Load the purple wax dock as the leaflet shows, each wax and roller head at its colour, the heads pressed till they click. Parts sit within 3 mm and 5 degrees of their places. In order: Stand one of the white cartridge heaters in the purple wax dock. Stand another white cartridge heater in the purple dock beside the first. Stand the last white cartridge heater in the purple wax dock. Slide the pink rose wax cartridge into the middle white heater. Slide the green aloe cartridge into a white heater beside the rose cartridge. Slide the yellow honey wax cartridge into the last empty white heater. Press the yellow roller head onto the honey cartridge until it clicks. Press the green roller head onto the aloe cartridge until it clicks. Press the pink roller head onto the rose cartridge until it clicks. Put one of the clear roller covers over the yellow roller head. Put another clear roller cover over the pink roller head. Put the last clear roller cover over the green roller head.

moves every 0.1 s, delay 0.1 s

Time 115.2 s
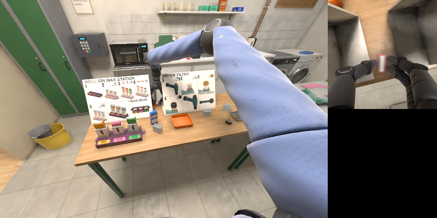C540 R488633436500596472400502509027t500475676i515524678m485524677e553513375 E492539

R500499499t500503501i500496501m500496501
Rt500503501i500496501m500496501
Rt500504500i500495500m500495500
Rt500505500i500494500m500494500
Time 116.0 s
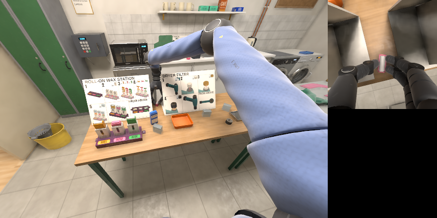C540 R488633436500596472400502509014t500481676i515516677m485518678e553513375 E492539

Rt500536479m500470485
Rt500533481m500469485
hold
hold
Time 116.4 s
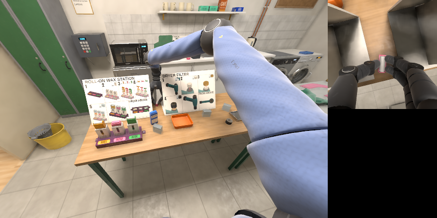C540 R488633436500596472400502509011t500483675i515515677m485518678e553513375 E492539

R499494501
R498487505502500500500
R496477510505499500500
R495470514507498501500
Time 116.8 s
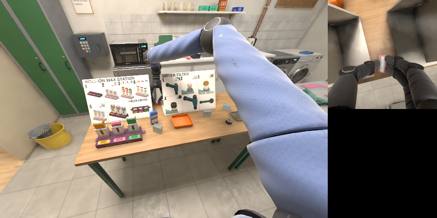C540 R487629439500597475400502508011t500483675i515515677m485518678e553510374 E492539

R494465518509497502500e497481493
R494464521510497502500e498480492
R494462521511497502500
R494462519512497503500
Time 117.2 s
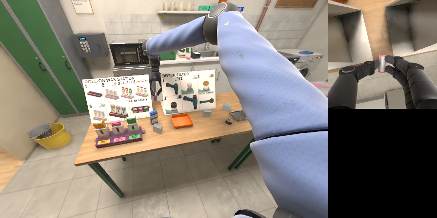C540 R485614448497599488400498504011t500483675i515515677m485518678e553501370 E492539

R496460517513497503500
R497459514514497503500
R499457509514497503500
R501456504513497503500e526475486
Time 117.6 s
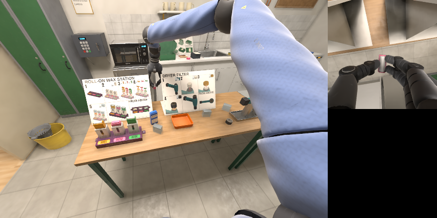C540 R484598455493600507400493499011t500483675i515515677m485518678e562491366 E492539

R504455499513497503500e528473484
R504455493512496502500
R504456489511495501500t500533482m500468484
R503458485509494500500
